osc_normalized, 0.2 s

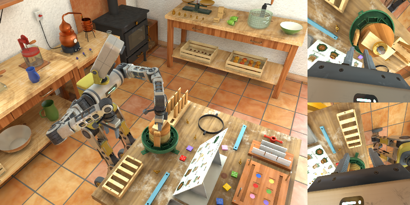R 340 -293 352, 0 0 -100, -100 0 0, 58. L 506 -52 265, 0 -1 -100, -36 93 -1, 28. Base. Camera 1005 -924 1358, -39 63 -67, 86 50 -3

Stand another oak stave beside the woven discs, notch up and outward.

[0.000, 0.000, 0.000, 0.000, 0.000, 0.000, -0.06, -0.043, 0.288, 0.095, 0.002, 0.000, 0.258, 0.49, 0.000, 0.000, 0.000]
